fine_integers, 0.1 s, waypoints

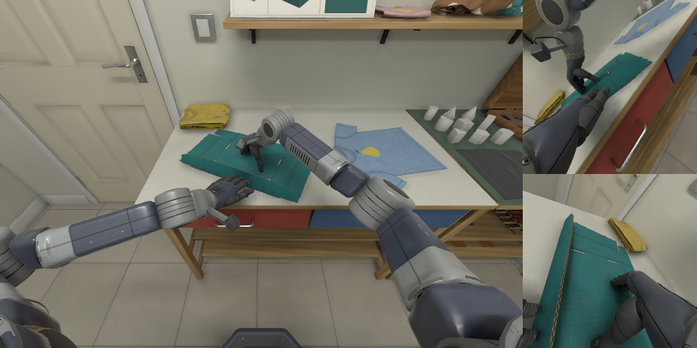R 668 35 815, 2 1 -100, 82 57 2, 96, tips 14 -11 122, 21 106 124, 4 110 125, -13 107 122, -28 104 102. L 463 87 802, 15 -7 -99, -89 42 -17, 27, tips 55 -104 74, 26 -144 97, 4 -148 107, -18 -145 97, -40 -123 85. Base. Head 0 46. Camera 110 1 1316, 70 0 -72, 0 -100 0
66808,3486,81479,14454,27721,281,9600,1407,-1065,12233,2112,10565,12424,364,11022,12487,-1255,10668,12163,-2815,10436,10223,46319,8746,80178,-16303,25702,-2153,2669,5520,-10401,7423,2645,-14354,9658,416,-14785,10708,-1809,-14484,9694,-3978,-12321,8518,0,0,0,-13,7995

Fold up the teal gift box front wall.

66666,3412,80144,14524,27859,4,8880,1616,-656,12334,2112,10562,12425,466,10174,12687,-1256,10666,12164,-2815,10434,10224,47270,8486,80464,-16455,25943,-1490,3067,5518,-10401,7426,2609,-14376,9633,323,-15836,9560,-1804,-14547,9654,-4011,-12455,8428,19,33,-3,-8,7970
